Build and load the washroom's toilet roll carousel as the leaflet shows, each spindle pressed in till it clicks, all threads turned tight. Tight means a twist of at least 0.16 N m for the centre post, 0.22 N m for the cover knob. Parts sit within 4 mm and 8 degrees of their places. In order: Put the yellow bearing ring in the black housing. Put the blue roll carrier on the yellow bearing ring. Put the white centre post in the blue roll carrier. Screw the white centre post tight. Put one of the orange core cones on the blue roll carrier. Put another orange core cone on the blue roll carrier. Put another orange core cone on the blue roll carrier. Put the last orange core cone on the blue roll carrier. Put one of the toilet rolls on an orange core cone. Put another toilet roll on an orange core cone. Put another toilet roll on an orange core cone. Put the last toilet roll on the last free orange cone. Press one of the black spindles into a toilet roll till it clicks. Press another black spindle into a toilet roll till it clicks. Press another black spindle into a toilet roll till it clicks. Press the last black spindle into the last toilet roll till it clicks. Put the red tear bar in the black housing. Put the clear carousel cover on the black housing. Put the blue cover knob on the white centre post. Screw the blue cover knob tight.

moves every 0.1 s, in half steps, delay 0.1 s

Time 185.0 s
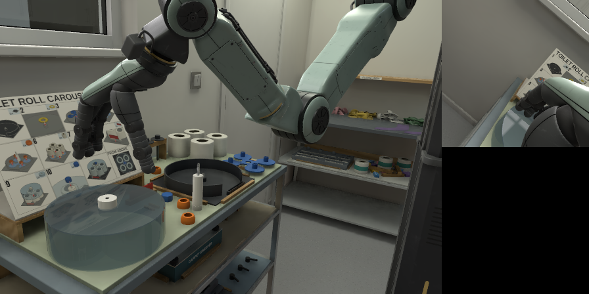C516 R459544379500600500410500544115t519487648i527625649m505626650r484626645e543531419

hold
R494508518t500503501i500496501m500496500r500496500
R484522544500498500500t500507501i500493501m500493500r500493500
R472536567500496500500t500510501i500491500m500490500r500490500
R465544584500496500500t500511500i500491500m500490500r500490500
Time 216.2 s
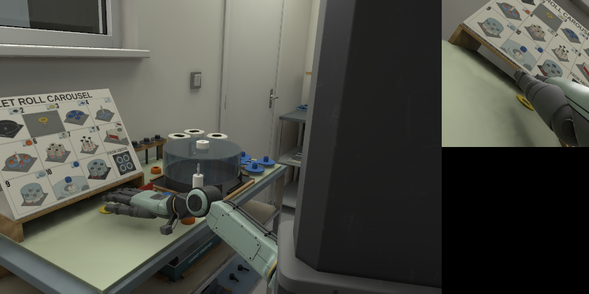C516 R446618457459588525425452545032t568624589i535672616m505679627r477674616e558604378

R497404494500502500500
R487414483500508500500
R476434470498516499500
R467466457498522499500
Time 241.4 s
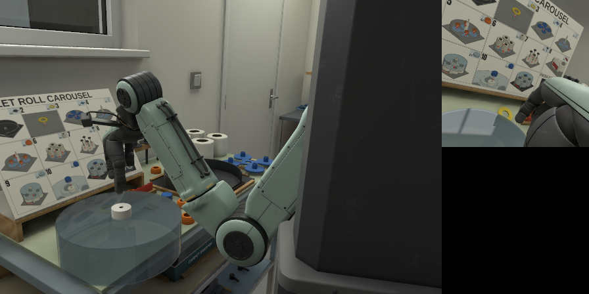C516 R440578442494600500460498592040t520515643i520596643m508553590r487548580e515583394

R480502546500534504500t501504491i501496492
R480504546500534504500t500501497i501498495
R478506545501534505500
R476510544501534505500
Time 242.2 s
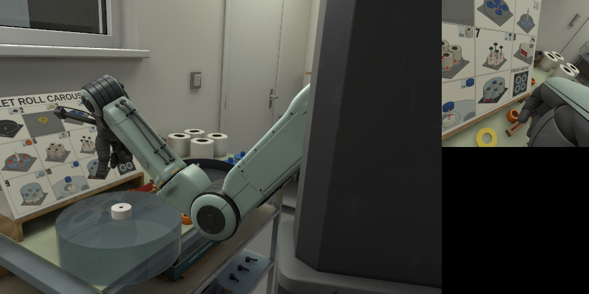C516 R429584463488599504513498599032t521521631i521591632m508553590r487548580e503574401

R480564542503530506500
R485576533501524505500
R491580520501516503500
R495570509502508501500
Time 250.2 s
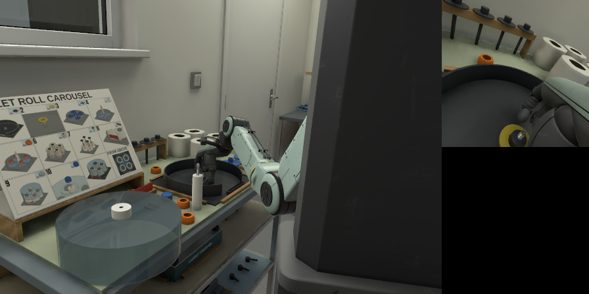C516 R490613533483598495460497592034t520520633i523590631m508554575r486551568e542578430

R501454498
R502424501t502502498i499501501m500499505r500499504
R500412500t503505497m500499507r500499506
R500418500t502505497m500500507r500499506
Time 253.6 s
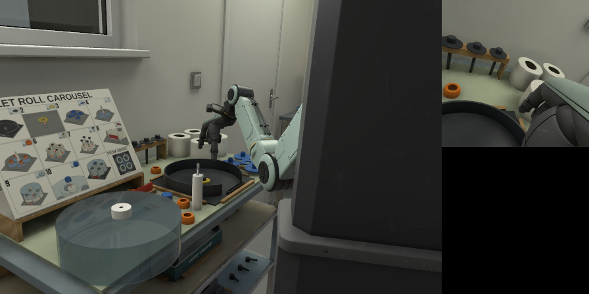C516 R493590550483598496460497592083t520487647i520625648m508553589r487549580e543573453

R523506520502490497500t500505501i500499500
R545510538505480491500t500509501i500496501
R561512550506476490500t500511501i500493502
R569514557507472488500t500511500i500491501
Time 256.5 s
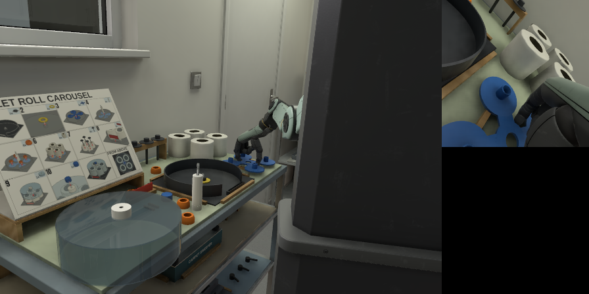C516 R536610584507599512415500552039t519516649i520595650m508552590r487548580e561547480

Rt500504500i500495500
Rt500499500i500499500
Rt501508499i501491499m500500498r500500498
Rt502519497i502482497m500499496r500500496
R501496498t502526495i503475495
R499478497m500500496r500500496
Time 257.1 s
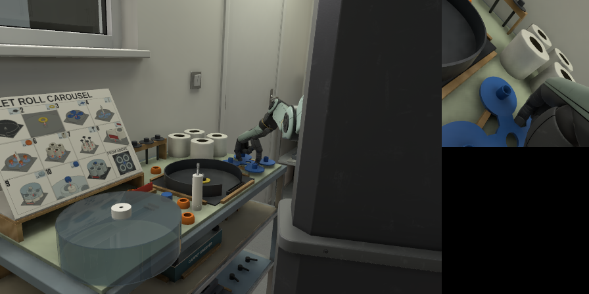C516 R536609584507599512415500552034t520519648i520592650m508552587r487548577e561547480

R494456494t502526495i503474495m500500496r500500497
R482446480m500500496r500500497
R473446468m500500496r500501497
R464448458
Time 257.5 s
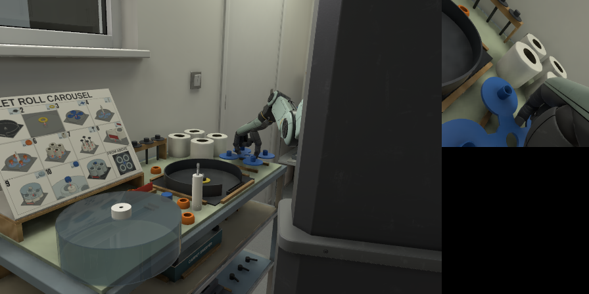C516 R532599580507599512415500552033t520520648i520592650m508552582r487549573e560552476

R455452446t501526495m501500496r500501497
R445462435
R439474430m500501497r500501497
R435486425
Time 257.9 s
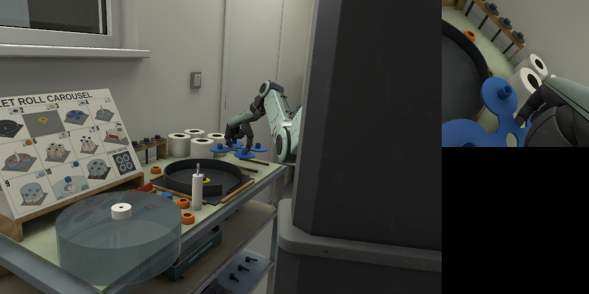C516 R521590566507599512415500552034t520520649i520592650m509552578r487550569e554562468

R433492424
R432498423m500501499r500502499
R433506424
R433512424
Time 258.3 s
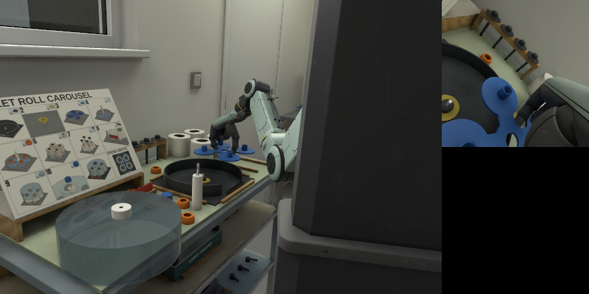C516 R506590549508599512415500552034t520520649i520592650m508554576r487552568e548572456

R435520425
R441532431
R454548448
R469556466
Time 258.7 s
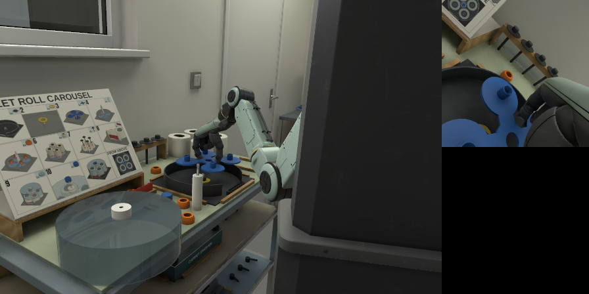C516 R493597535508599512415500552034t520520649i520592650m508554576r487552568e544579445

R487552483
R496540495
R500520500
hold
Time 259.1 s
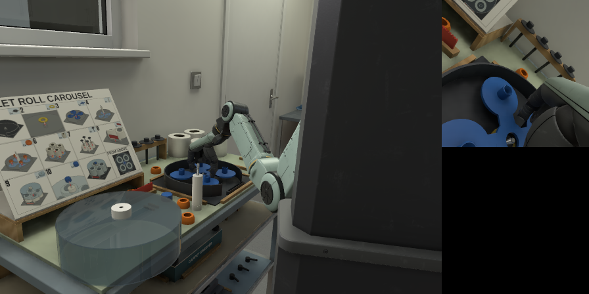C516 R491606532508599512415500552034t520520649i520592650m508554576r487552568e544582440

hold
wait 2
R500500500500496500500
R500502500499494502500
R500504500501494503500
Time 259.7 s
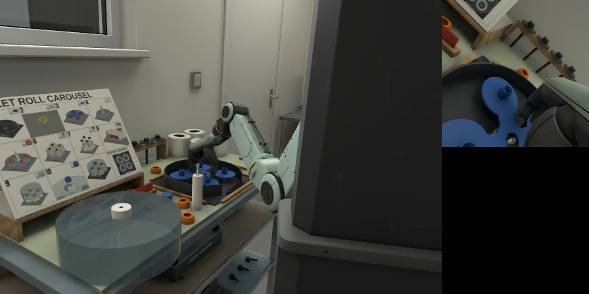C516 R491606532507599512414500550034t520520649i520592650m508554576r487552568e544581441

R500508500
R499510497500500500500
R499510497
R500510500
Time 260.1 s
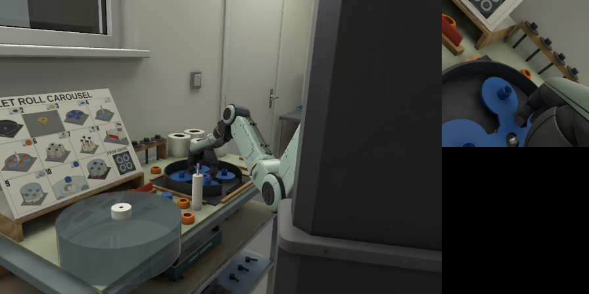C516 R491608532506599512413499549034t520520649i520592650m508554576r487552568e545582440

R500506500
hold
R500502500
hold
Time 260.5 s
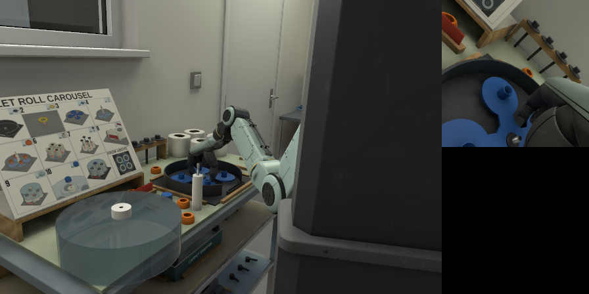C516 R491609532506599512413499549034t520520649i520592650m508554576r487552568e545582440

hold
R500504500t500513498i501487498
Rt500499500i500499500
Ri500501500
hold
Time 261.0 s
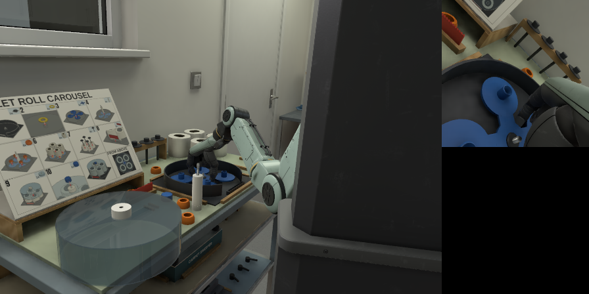C516 R490609532506599512413499549037t519518648i519593650m508554576r487552568e545582440

Rt501500500i500501500
Rt500499500i500501500
Rt500496500i500504500
Rt500495500i500505500
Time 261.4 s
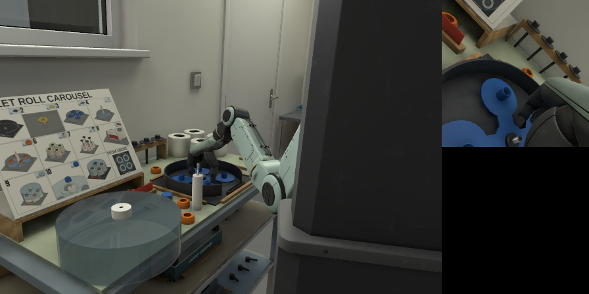C516 R490609532506599512413499549038t519517648i519594650m508554576r487552568e545582440

Ri501504500
Rt501496500i501503500
R503496499t501497500
R501486498
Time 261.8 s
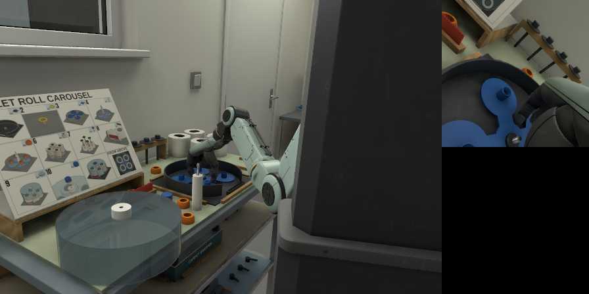C516 R491609532506599512413500549044t520513648i520599650m508554576r487552568e545582440

R500474500t500501500i500499500m500499504r500498503
R499466502t499502500i499498500m500499508r500497507
R499472502m500498509r500497508
R500486500t500502500m500500507r500499507
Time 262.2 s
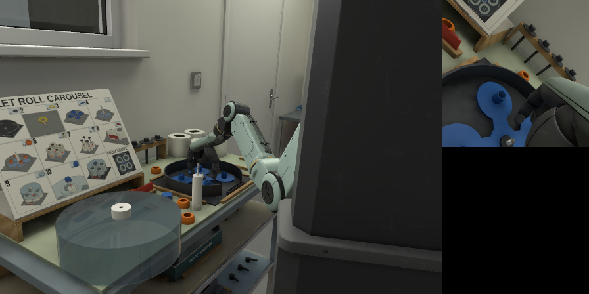C516 R491604532506599512413499549044t520513648i520599650m508553580r487550571e544581441

Rm500500505r500500505
Rm500501504r500500503
Rr500500502
Rt500504500i500496500
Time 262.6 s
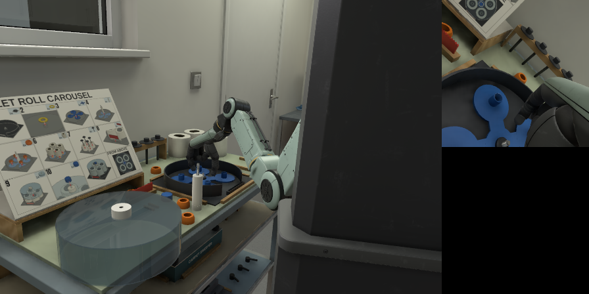C516 R491603532506599512413499549042t520514648i519598650m508552589r487549579e544581442

Rt500507500i500493500
Rt500510500i500490500
Rt500504500i500495500
Rt500503500i500496500
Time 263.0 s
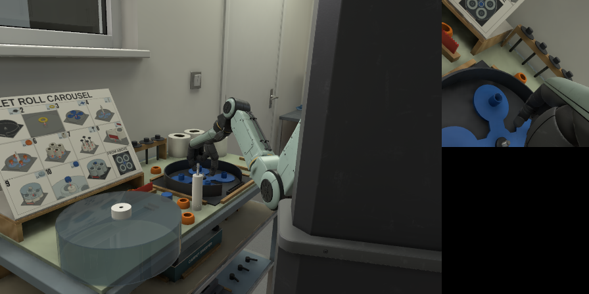C516 R491603532506599512413499549030t520522648i519589650m508553589r487549579e544581442

Rt500502500
Rt500499500i500499500
Rt500506499i501493499m500500499r500500499
Rt500501500i500499500m499500500r500499500
Rt500504500i500496500
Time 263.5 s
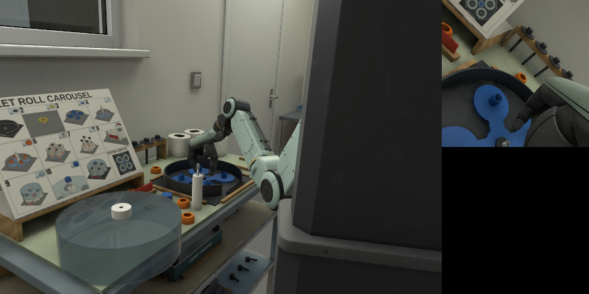C516 R491603532506599512413499549024t520526648i520584649m508553589r487549579e544581442

Rt500499501i499503501m500500501r500500501
hold
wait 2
R500496500
R500486500e500486500
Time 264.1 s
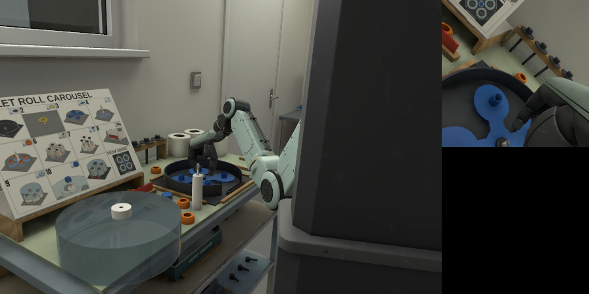C516 R491603532506599512413500549026t520525649i519587650m508552590r487549580e544581442

R500472500e500470500
R500458500e500460500
R501450498e498456503
R501450498e498456503
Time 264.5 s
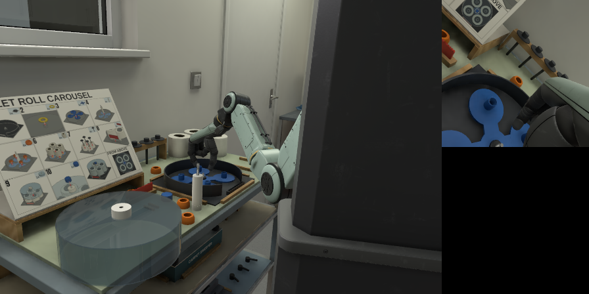C516 R491595532506599512413499549026t520525649i519587650m508552590r487549580e544573442

R500456500e499458502
R500460500e499460502
R500462500e500460500
R500462500e500460500
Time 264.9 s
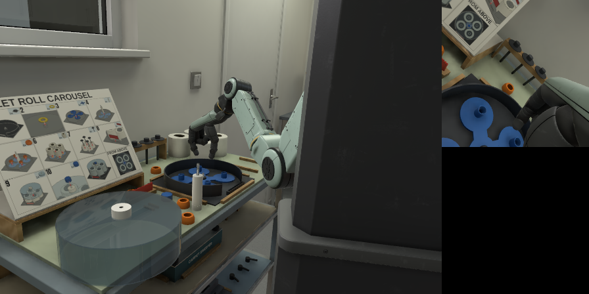C516 R491585532506599512413500549026t520525649i519587650m508552590r487549580e544563442

R500462500e500460500
R500462500e500460500
R500464500e500460500
R500474500e500464496
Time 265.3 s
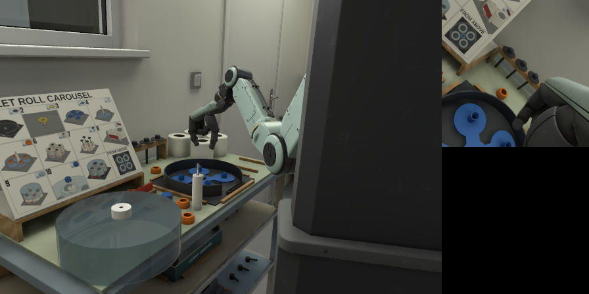C516 R491576532506599512413499549026t520525649i519587650m508552590r487549580e544554442

R500488500e502478497
hold
hold
hold
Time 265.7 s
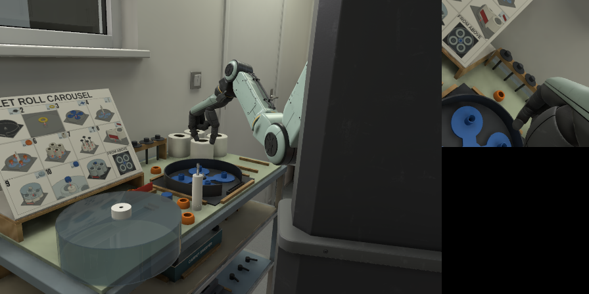C516 R491574532506599512413500549026t520525649i519587650m508552590r487549580e544552442

hold
R500500472497498501500
R499502442497496501500
R498506420496494502500
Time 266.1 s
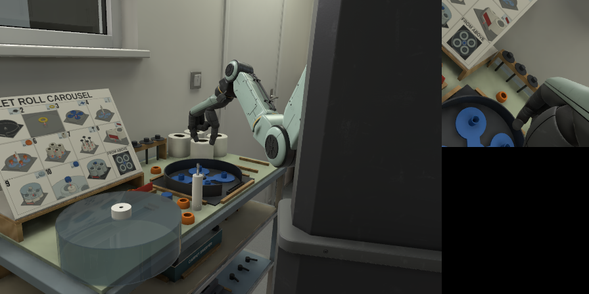C516 R490574526506599511412500548026t520525649i519587650m508552590r487549580e545554438

R497508410494494503500
R499508407492492502500
R498508408492492502500
R496510407492492502500
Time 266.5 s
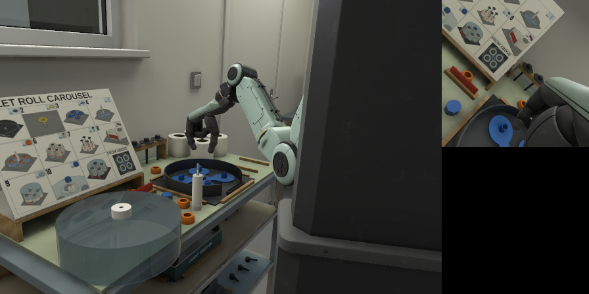C516 R490576506503600507410499543026t520525649i519587650m508552590r487549580e549560425

R496510407492492502500
R498508413492494502500
R498506420492494502500
R499506434493494500500
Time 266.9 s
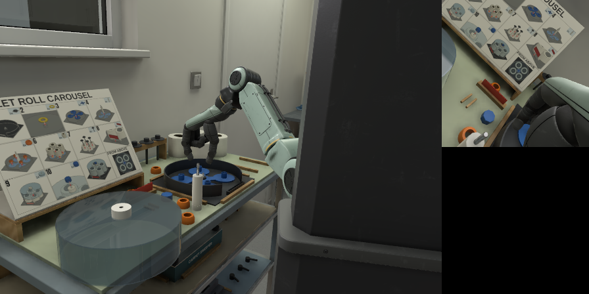C516 R489578486501600502408500538026t520525649i519587650m508552590r487549580e553564412

R498506452495496501500
R498504476
R500500493
hold
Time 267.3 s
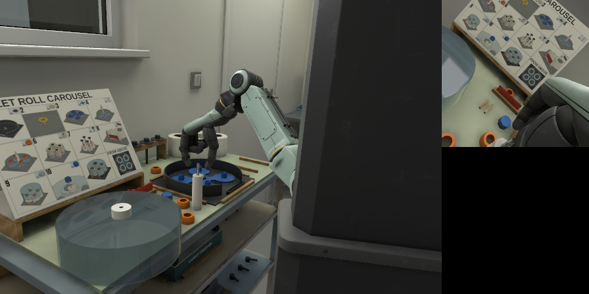C516 R489578479500600500407500537026t520525649i519587650m508552590r487549580e555565408

hold
R502524501
R503548499
R501548498
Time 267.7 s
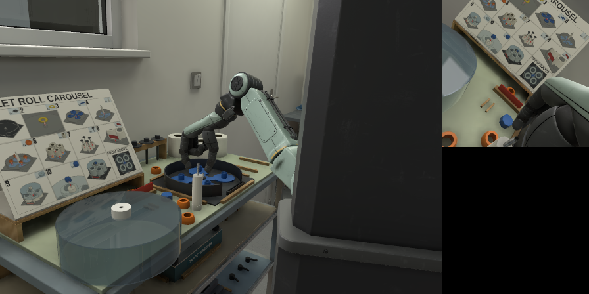C516 R489584479500600500407500537026t520525649i519587650m508552590r487549580e556565406

R500536500
R500520500
hold
hold
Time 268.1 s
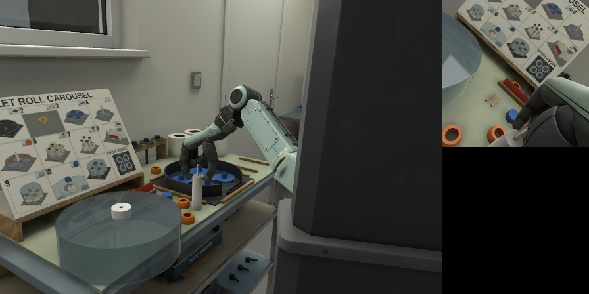C516 R489589479500600500407500537026t520525649i519587650m508552590r487549580e557565404

hold
Rt500505500i501494500
Rt500507500i501493500
Ri501493500
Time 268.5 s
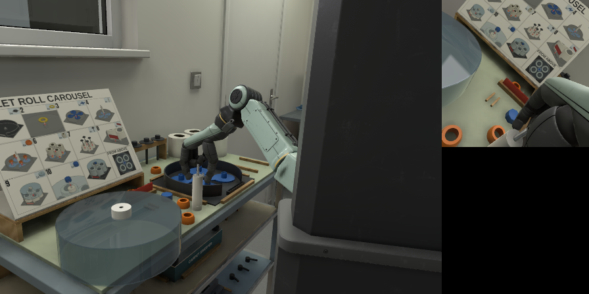C516 R489589479500600500407500537022t520528649i520584651m508552590r487549580e557565404

Rt500505500i501493500
Rt500505500i501493500
Rt500502500i500498500
Rt501508498i501491497m500500499r500500499
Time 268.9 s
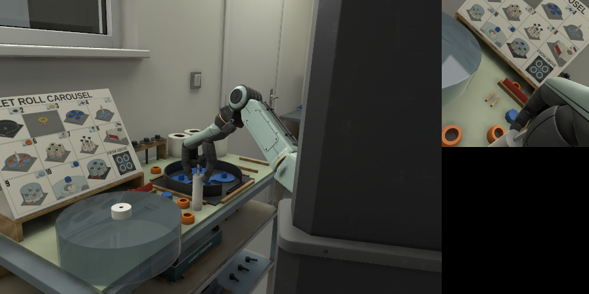C516 R489589479500600500407500537014t520532649i521578651m508553590r487549580e557565404

Rt501517495i502482494m500499496r500500496
Rt502524492i504476491
Ri504478492m500500496r500500496
R501486503i504477492m500500496r500500497
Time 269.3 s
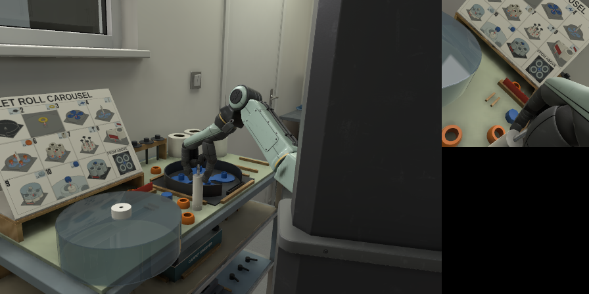C516 R489589479500600500407500537011t520534649i522576650m508552586r487549576e557565404

R500462504500498500500t502523493m500500496r500500497
R501440519500490500500m500500496r500500497
R500424539500480500500m500500496r500501497
R501424558498470499500
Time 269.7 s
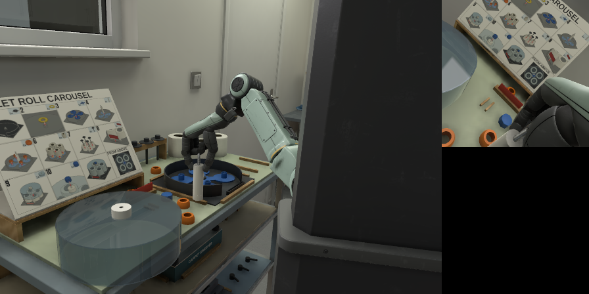C516 R489577483500600501404500529011t520534649i522576650m508552580r487549572e553564413

R502436568498464499500m500500496r500501497
R503452574500464500500
R504472572500464500500
R504488569500464500500m500502499r500501498
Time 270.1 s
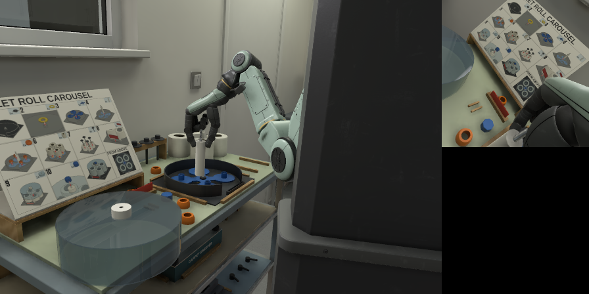C516 R489566499500600500400500501011t520534649i522576650m508552577r487550569e546555436

R503498571500464500500
R501504570500464500500
R502506568500464500500
R503506567500466500500
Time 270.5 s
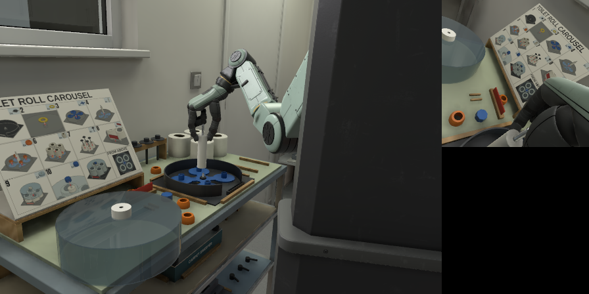C516 R490567515500600499404500473012t520534649i522576650m508554576r487551567e543544454

R503506562502470501500
R502508557503472499500
R501516549501474498500
R501526542500478500500
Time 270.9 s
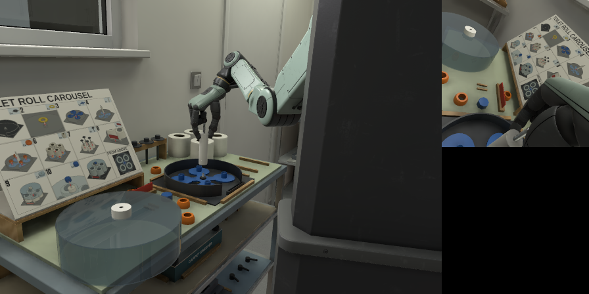C516 R490570528501600499412500452012t520534649i522576650m508554576r487551567e540530468

R501536533502484501500t504524493r500501500
R502540517503490499500
R501538505
R500522500
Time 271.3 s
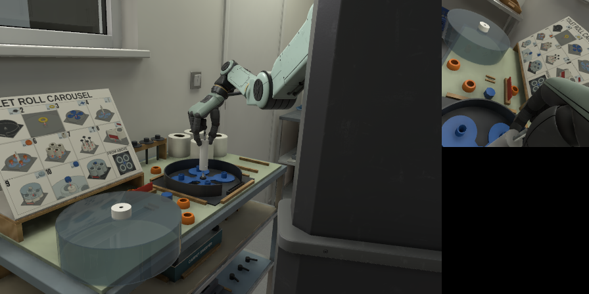C516 R491578533501600499417500444012t521534649i522576650m508554576r487552567e538524472

hold
hold
hold
R499500502
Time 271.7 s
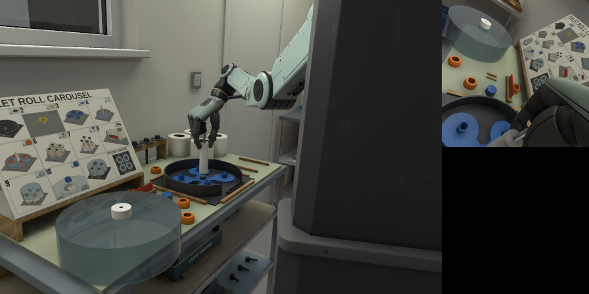C516 R491579533501600500417501444012t521534649i522576650m508554576r487552567e538524472

R499502502
R499506502
R500510500
R500510500
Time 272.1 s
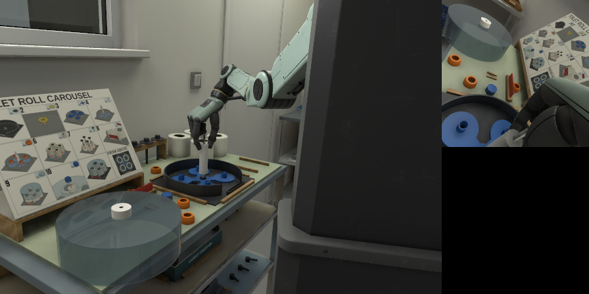C516 R490580533501600500417501445012t521534649i522576650m508554576r487552567e538524472

R500510500
R500508500
hold
hold
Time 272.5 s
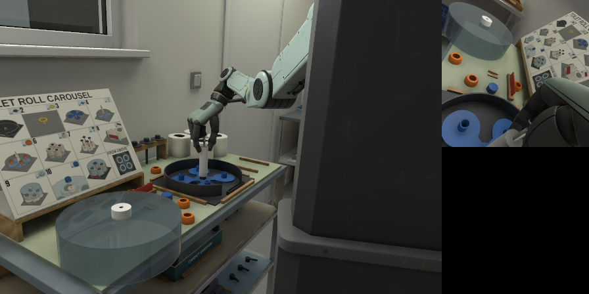C516 R490582533501600500417501444012t521534649i522577650m508554576r487552567e538523472

R500500500500516500500
R502500501499530502500
R502500501501536503500
R502500501500536500500
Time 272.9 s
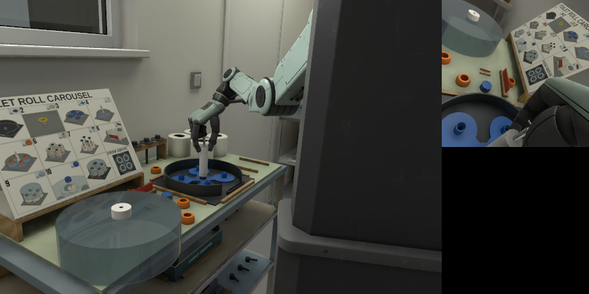C516 R490582533500600500408500461012t521534649i522577650m508554576r487552567e541530468

R502500501500536500500
R501500503500536500500
R502500501500536500500
R502500501502536501500
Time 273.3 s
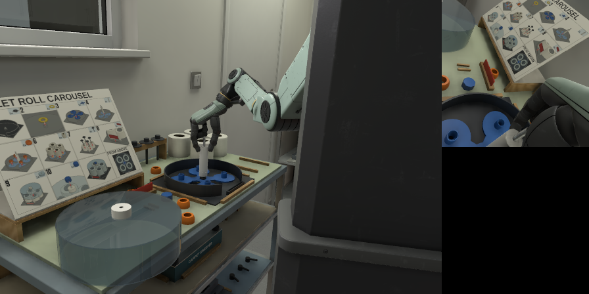C516 R491582533500600499401500488012t521534649i522577650m508554576r487552567e544538461

R502500501502536501500
R502500501500534500500
R502500501500520500500
hold
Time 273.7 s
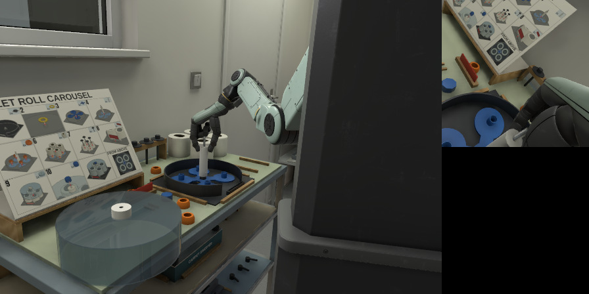C516 R491582533500600500401500510012t521534649i522577650m508554576r487552567e545543455

hold
Rt501518495i501482495
Rt500506499i500494499
R502500501500500500500t500499500i501500500
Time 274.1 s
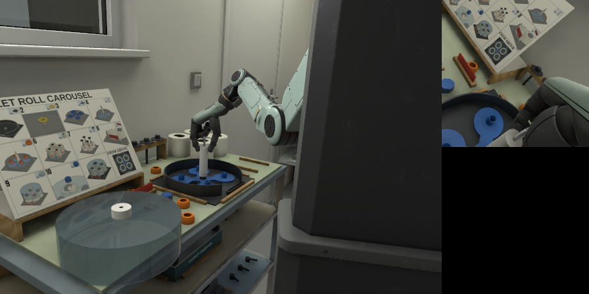C516 R491582533500600500401500511013t521534649i520577651m508554576r487552567e545544455

Ri501500500
Rt500499500i501500500
Rt500499500i500500499
Rt500497500i500502499
R500500500i500502499
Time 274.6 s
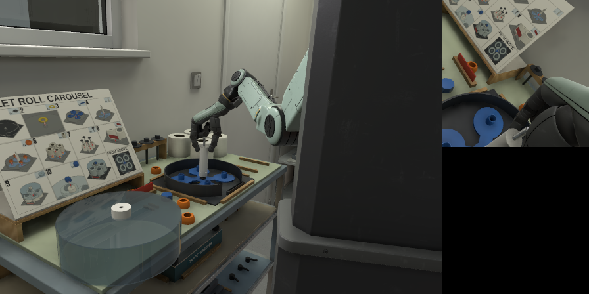C516 R491582533500600500401500511016t521532649i522580650m508554576r487552567e545544455

Ri500502500
Rm500500501r500499501
Rt499500500i499500500m500499506r500498506
R501498498m500500507
